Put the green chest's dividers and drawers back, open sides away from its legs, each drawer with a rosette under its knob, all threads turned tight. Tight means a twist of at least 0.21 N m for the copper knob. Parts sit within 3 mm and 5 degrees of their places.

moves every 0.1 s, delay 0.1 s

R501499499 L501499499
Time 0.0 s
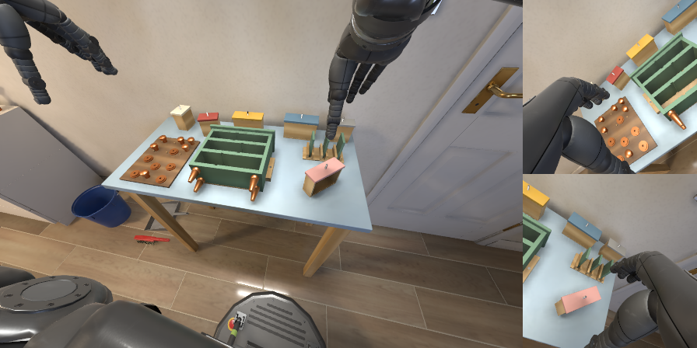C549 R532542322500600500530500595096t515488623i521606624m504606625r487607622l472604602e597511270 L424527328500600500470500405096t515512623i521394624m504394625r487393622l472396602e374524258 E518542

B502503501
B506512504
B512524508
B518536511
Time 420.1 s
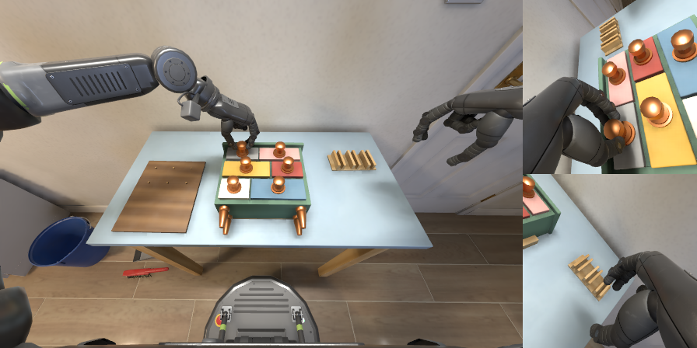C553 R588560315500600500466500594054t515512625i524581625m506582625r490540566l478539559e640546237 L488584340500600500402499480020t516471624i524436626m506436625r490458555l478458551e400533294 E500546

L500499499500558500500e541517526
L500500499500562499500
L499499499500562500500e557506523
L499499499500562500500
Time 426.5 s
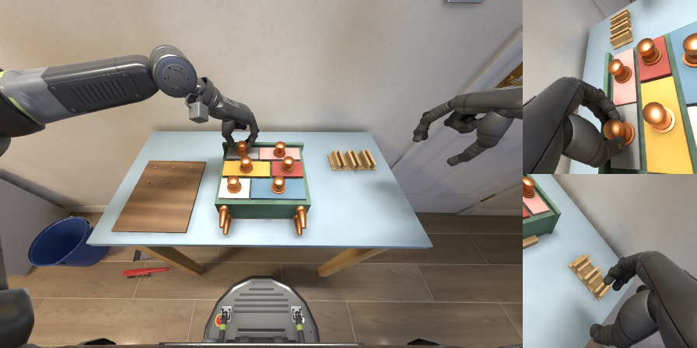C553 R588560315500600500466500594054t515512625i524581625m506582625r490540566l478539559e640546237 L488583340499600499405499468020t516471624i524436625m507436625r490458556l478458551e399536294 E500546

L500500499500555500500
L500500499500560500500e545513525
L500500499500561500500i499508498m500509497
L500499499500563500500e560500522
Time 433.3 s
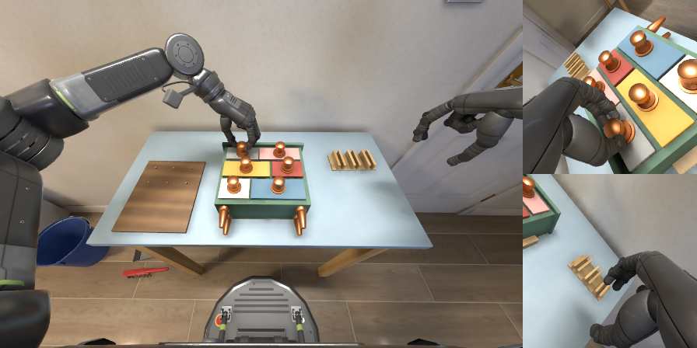C553 R588560315500600500466500594054t515512625i524581625m506582625r490540566l478539559e640546237 L488584340500600500404500528018t518470624i524436625m505437625r490458556l478458551e406544299 E500546

L500499498500538500500
L499499498500535500500e534500513
L499499498500534501500
L499499498500535501500t497466485m501514494
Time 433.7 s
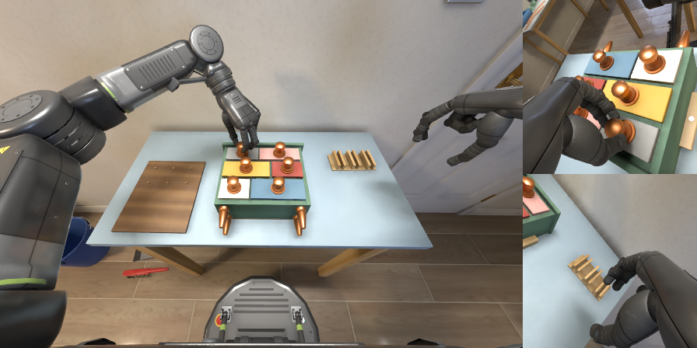C553 R588560315500600500466500594054t515512625i524581625m506582625r490540566l478539559e640546237 L488584340501600500431501572018t519470624i523436625m505438625r490457556l478458551e419546306 E500546

L499499498500535501500
L499499498500534500500t494466484e532491506
L498499498500528500500e525486503
L498499498500516501500t491466484m500511495
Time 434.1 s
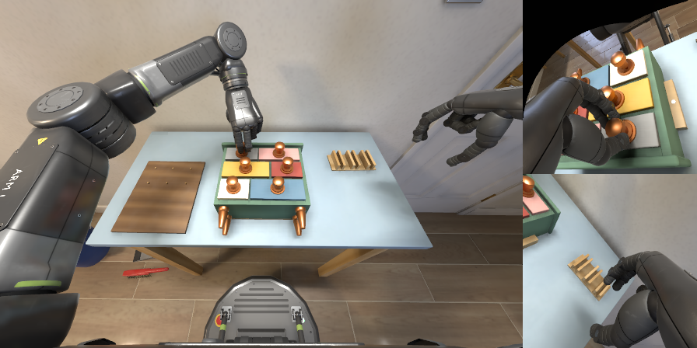C553 R588560314500600500466500594054t515512625i524581625m506582625r490540566l478539559e640546237 L488584340501600499471501596017t523470624i523435625m506440624r490457556l478458551e432544309 E500546

hold
Lt489466484
hold
Lt492472489i499516495m500509496
Lt495489497i500506498m500504498
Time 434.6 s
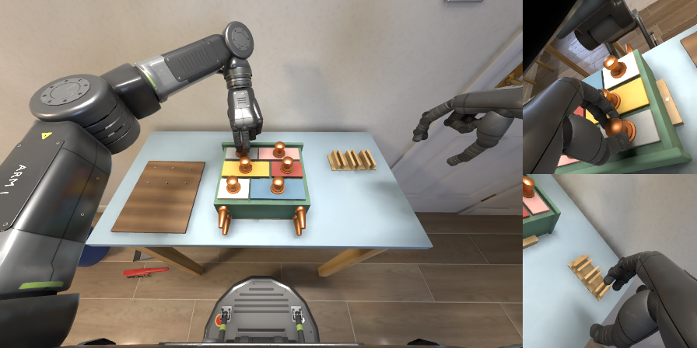C553 R587560314500600500466500594054t515512625i524581625m506582625r490540566l478539559e640546237 L488584340500600499479501598017t523469624i523435625m505440624r490457556l478458551e435542309 E500546

Lt500501500i500499500m500499500
L498499499t500501500i499499500
L498499499t499501500i499498500m500498500
Lt499501500i500498500m500498500
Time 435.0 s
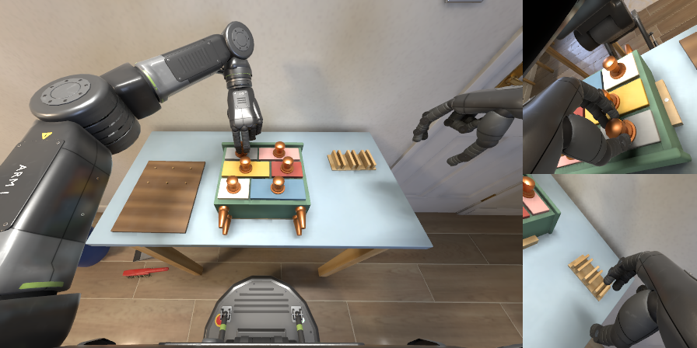C553 R588560314500600500466500594054t515512625i524581625m506582625r490540566l478539559e640546237 L488584340500600499479501598021t524472624i523434626m505438625r490457556l478458551e435542309 E500546

L499498499t498505500i500495500m500494500r500500501l500500501
L499492499t494511500i501490500m501487500r500502504l500501504
L499484499t493515500i501486500m501482500r500501503l500501503
L498475499501498499500t494514500i501486500m501484501r500502506l501502505
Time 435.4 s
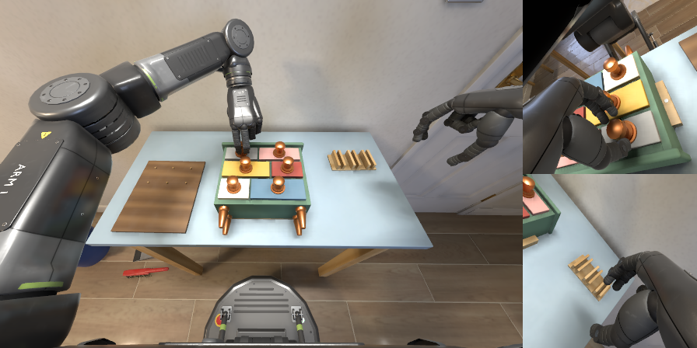C553 R588560314500600500466500594054t515512625i524581625m506582625r490540566l478539559e640546237 L487582340500600499479501598038t520479624i523426626m505428625r490459558l478459553e436541309 E500546

L496468498500496500500i500493500l500500503e498479495
L489468496500490500500t498504500r500500504l500500503e487478494
L482470493500483500500r500500502l500500502e472482491
L472475490500473500500r500500502e453487486
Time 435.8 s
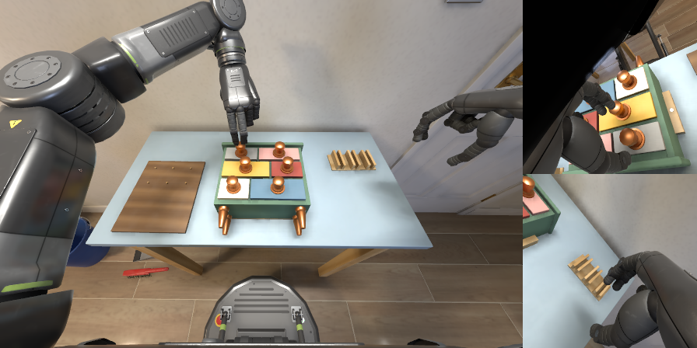C553 R588560314500600500466500594054t515512625i524581625m506582625r490540566l478539559e640546237 L485570339500600500470500595060t516491624i523416626m506415626r490459564l478460557e434534308 E500546

L465478487500464500500r500500502e439491479
L457481484500455500500l501500501e426492467
L451483482500449499500r500500501e421496456
L447486481500446500500e424497445
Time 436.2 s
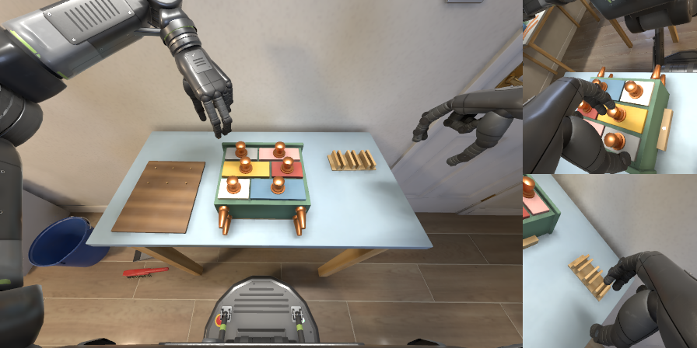C553 R588560315500600500466500594054t515512625i524581625m506582625r490540566l478539559e640546237 L470562334499600500425500566060t515491624i523416626m506415626r490459566l478460559e410530299 E500546

L447489480500445500500l500501501e430501436
L447492480499444500500e439505431
L447492480500444499500e449508428
L446496480500444500500
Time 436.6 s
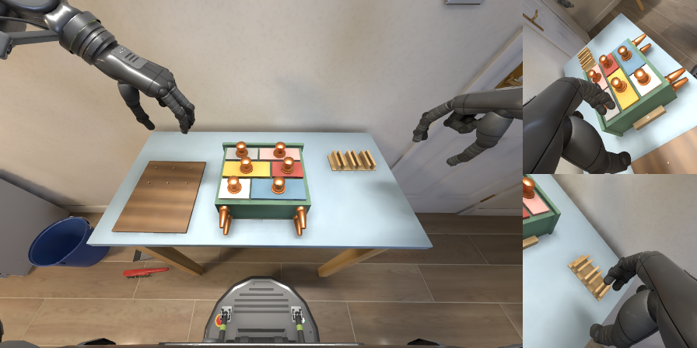C553 R588560315500600500466500594054t515512625i524581625m506582625r490540566l478539559e640546237 L449558326500600500400500494060t515491624i523416626m506415626r490460566l478461560e382530274 E500546

L447496481500444500500
L449497482499446500500
L453498483499450500500
L463499487499460500500
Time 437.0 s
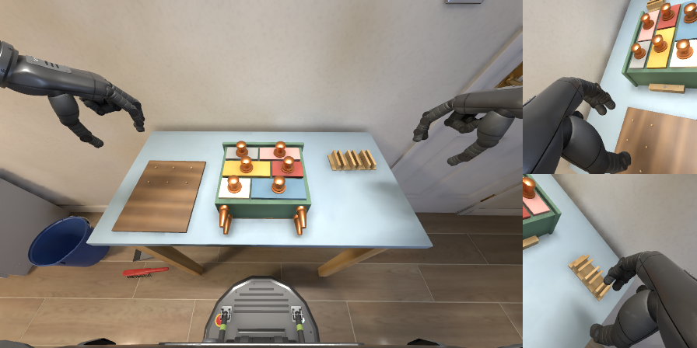C553 R588560315500600500466500594054t515512625i524581625m506582625r490540566l478539559e640546238 L428557318500600500433500426060t515491624i523416626m506415626r490460566l478461560e368538247 E500546

L472501491500470501500
L484506495499482501500
L492511497499491501500
L498509499
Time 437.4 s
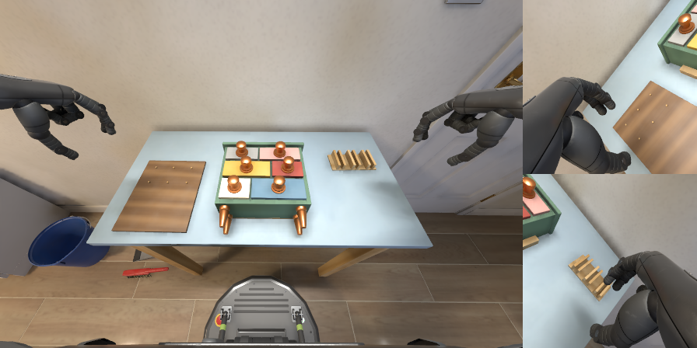C553 R588560315500600500466500594054t515512625i524581625m506582625r490540566l478539559e640546238 L418558315500600500465500406060t515491624i523416626m506415626r490460566l478461560e366544238 E500546

hold
hold
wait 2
L500500501
L500500502
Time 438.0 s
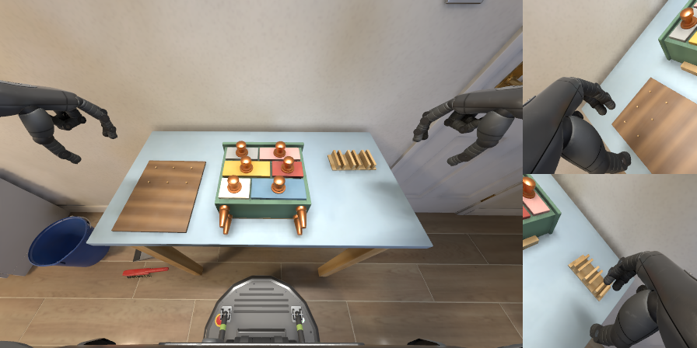C553 R588560315500600500466500594054t515512625i524581625m506582625r490540566l478539559e640546238 L418560314500600499466499406060t515491624i523416626m506415626r490460566l478461560e366545237 E500546

hold
hold
hold
hold
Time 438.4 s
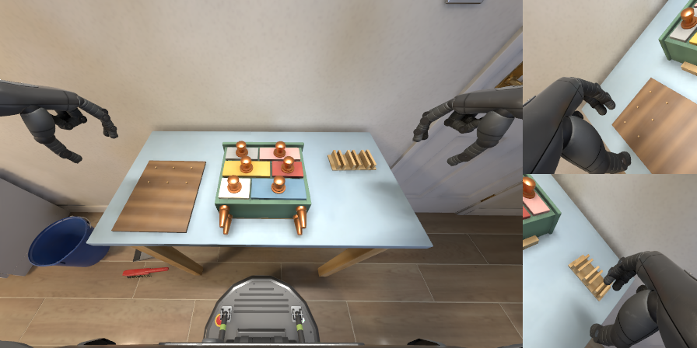C553 R588560315500600500466500594054t515512625i524581625m506582625r490540566l478539559e640546238 L418560315500600499466499406060t515491624i523416626m506415626r490460566l478461560e366545237 E500546

hold
hold
hold
hold
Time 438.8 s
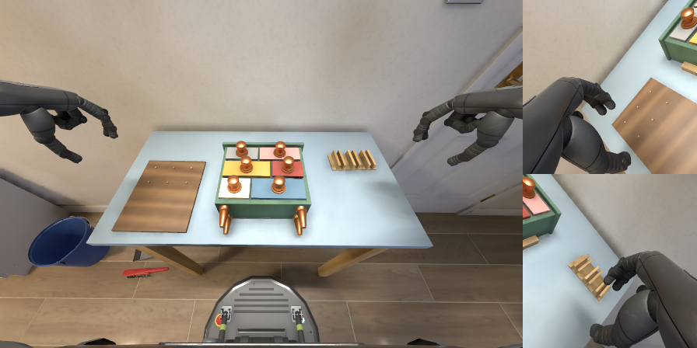C553 R588560315500600500466500594054t515512625i524581625m506582625r490540566l478539559e640546238 L418560315500600499466499406060t515491624i523416626m506415626r490460566l478461560e366545237 E500546

hold
hold
hold
hold
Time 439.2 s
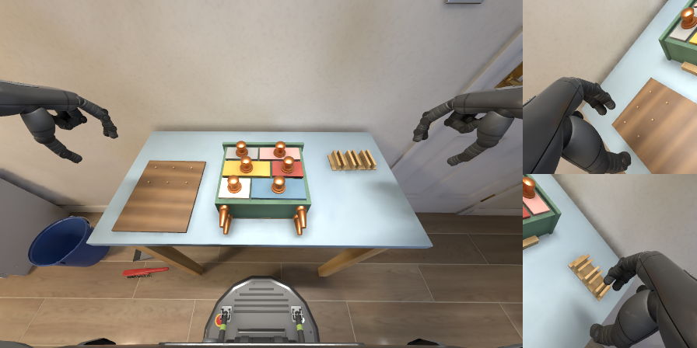C553 R588560315500600500466500594054t515512625i524581625m506582625r490540566l478539559e640546238 L418560315500600499466499406060t515491624i523416626m506415626r490460566l478461560e366545237 E500546

done
